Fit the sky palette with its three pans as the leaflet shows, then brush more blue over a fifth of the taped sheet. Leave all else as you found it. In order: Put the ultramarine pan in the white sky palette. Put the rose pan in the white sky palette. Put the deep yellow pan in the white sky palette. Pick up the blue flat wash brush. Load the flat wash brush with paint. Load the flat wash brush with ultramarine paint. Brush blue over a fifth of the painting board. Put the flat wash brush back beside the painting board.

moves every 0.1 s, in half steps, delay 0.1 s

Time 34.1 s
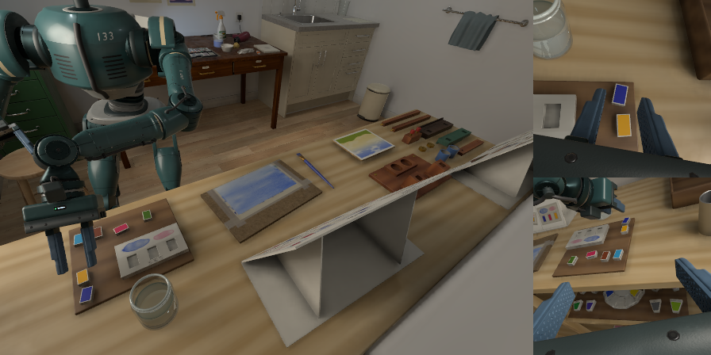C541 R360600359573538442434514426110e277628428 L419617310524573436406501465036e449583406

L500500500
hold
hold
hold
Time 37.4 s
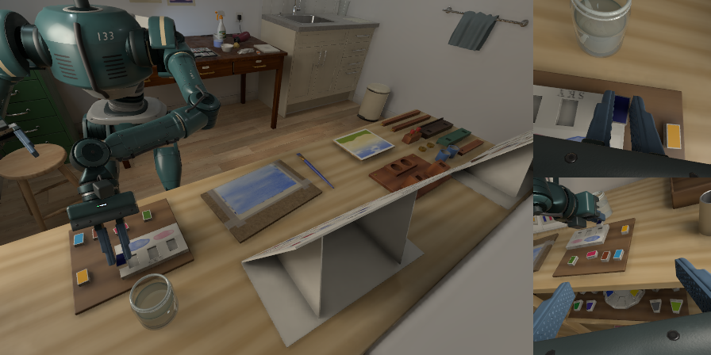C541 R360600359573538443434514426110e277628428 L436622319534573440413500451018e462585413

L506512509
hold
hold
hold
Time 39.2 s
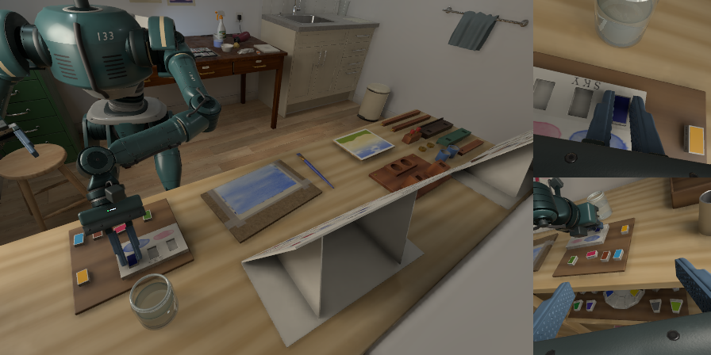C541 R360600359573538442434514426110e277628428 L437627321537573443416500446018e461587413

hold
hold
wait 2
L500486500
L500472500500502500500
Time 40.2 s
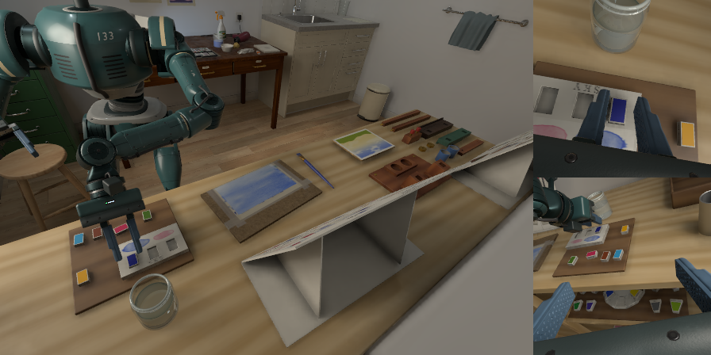C541 R360600359573538442434514426110e277628428 L436622322531573439411500455028e466585415

L484492519501536502500
L483494521502538499500
L481496522502538499500
L479498524502538501500
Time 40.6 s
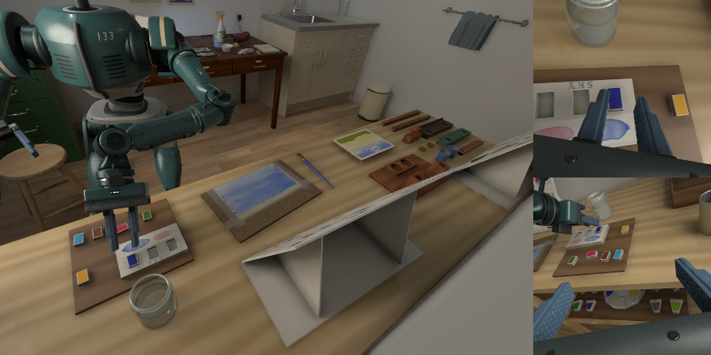C541 R360600359573538443434514426110e277628428 L433620326514574434402501480028e474584421

L478500527501536502500
L478500527500536500500
L476500527502538499500
L478502527502538499500
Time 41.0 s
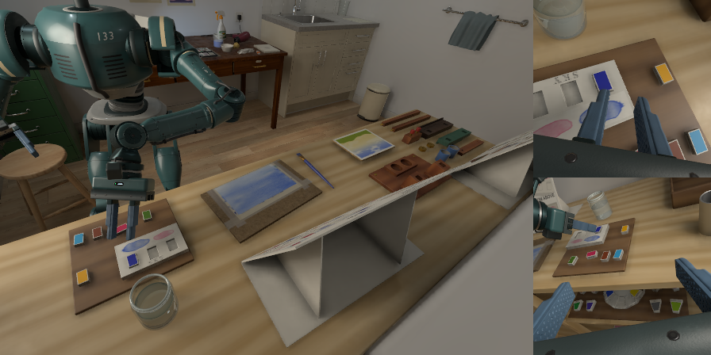C541 R360600359573538443434514426110e277628428 L428620331496574433400500507028e479584426

L480502526500536500500e522488519
L479502524500536500500
L481500522502538499500
L483502521502538499500
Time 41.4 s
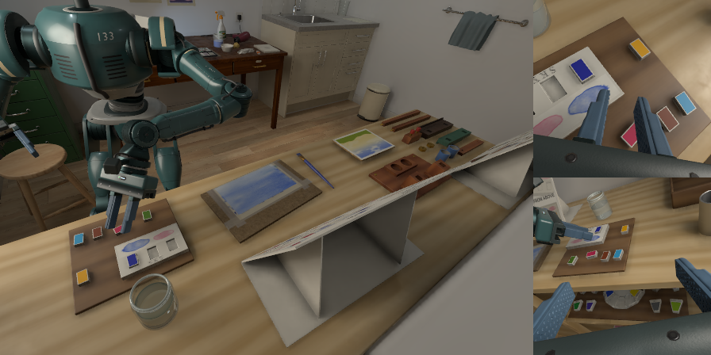C541 R360600359573538442434514426110e277628428 L423621337478575437406501534028e483582430

L484502519502538499500
L486504516502536499500
L489504513502538499500
L491506513500536500500
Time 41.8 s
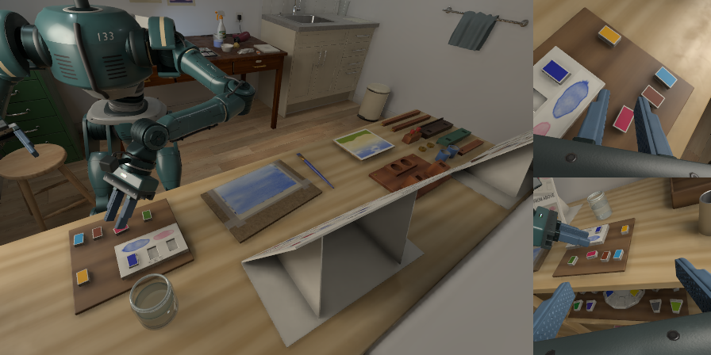C541 R360600359573538442434514426110e277628428 L420621341463576447418500558028e484581431

L492506510500532500500
L494506508500526500500
L497504503500516500500
hold
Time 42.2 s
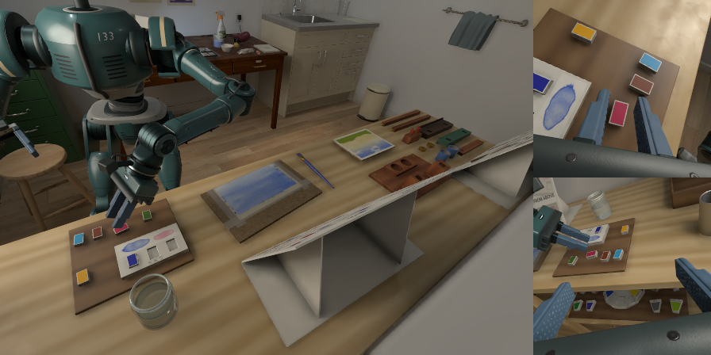C541 R360600359573538442434514426110e277628428 L419623342452576456433500574028e484582431

hold
hold
L499520502502502499500
L499538504502504499500
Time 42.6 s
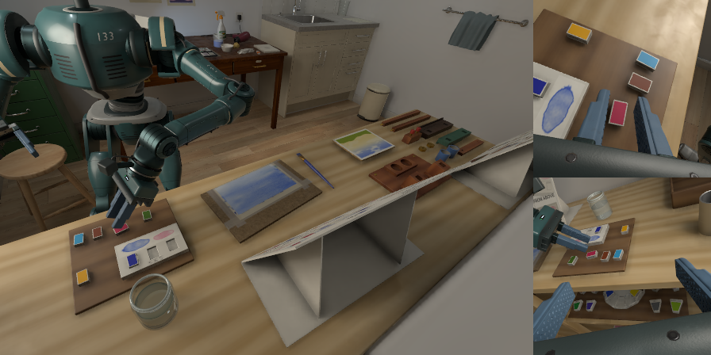C541 R360600359573538442434514426110e277628428 L419623342452576457434500575028e484583431

L499538504
L501524502
L500512500
hold
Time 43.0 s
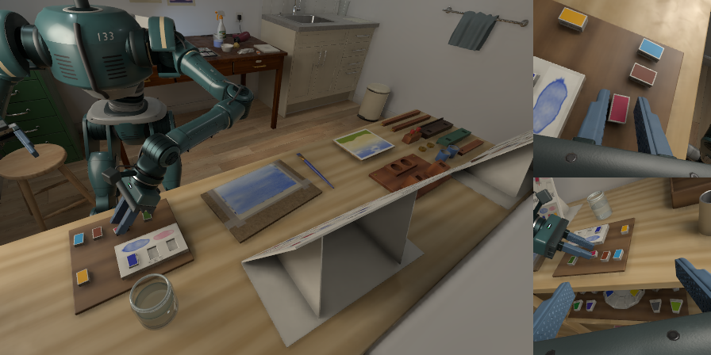C541 R360600359573538442434514426110e277628428 L419630343451577458435500576028e483585432

hold
L500498500500500500487
hold
hold
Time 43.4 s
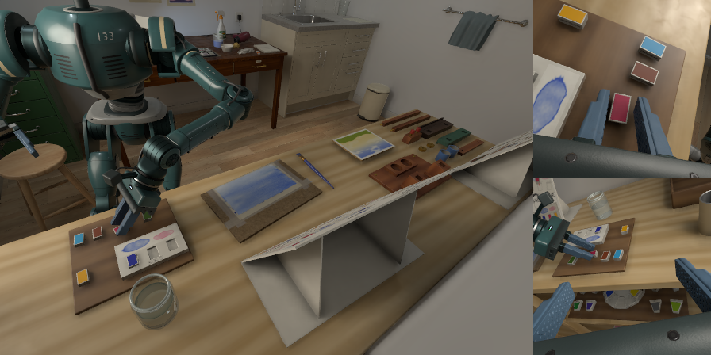C541 R360600359573538442434514426110e277628428 L419630343451577458435500576021e483585432

hold
L500500500500500500494
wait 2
L500484500
L499470498
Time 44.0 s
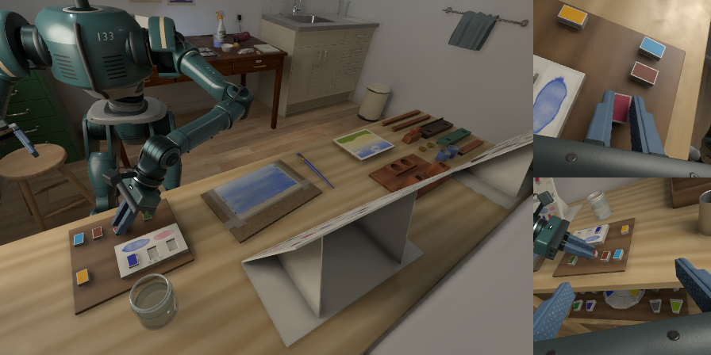C541 R360600359573538442434514426110e277628428 L419629343451577458435499576018e483585432

L503468497498490501500
L509478494500480500500
L518484489500470500500
L523488484500466500500
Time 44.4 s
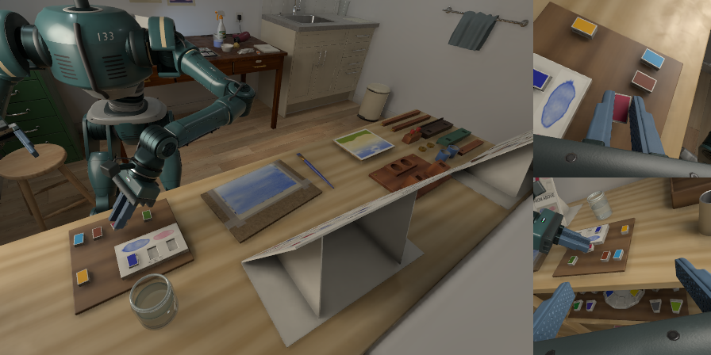C541 R360600359573538442434514426110e277628428 L421623342457576452426500567018e485582432

L528490482500462500500
L534492479500462500500
L537494476500462500500
L537496476500462500500
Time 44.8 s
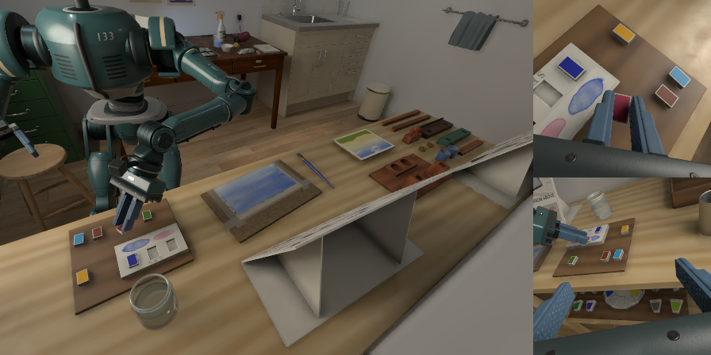C541 R360600359573538442434514426110e277628428 L427622337471576442410500544018e485581432

L537498476500462500500e496492491
L536498478500464500500
L538500478499462498500
L538500478499462498500
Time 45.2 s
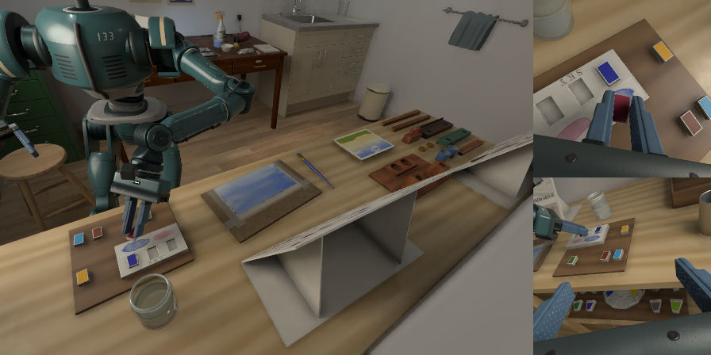C541 R360600359573538442434514426110e277628427 L435621332488576436402500518018e484580430

L532502481500462500500
L526502483500462500500
L523504486500462500500
L520504489500462500500
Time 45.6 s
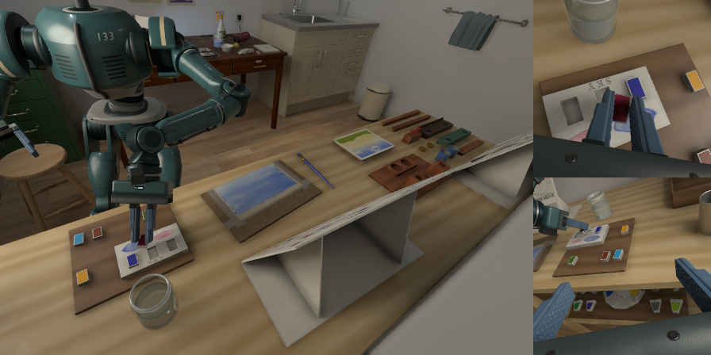C541 R360600359573538442434514426110e277628427 L441622328506576435400500490018e480581426

L518506491502462499500
L515506494502464499500
L513506494500464500500
L510506497500464500500
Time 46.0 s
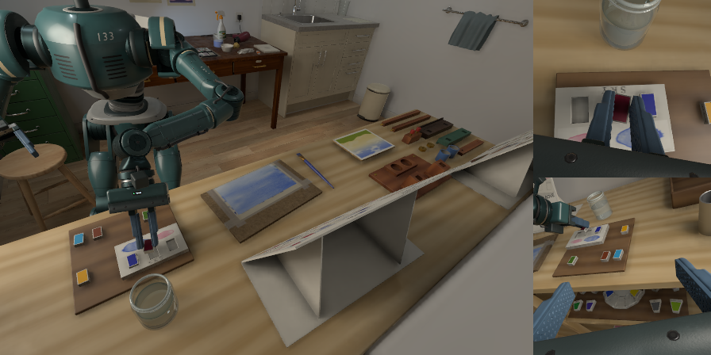C541 R360600359573538442434514426110e277628427 L445623327523576440407500464018e475582422

L506508498500468500500
L504508499500474500500
L502506499500484500500
hold
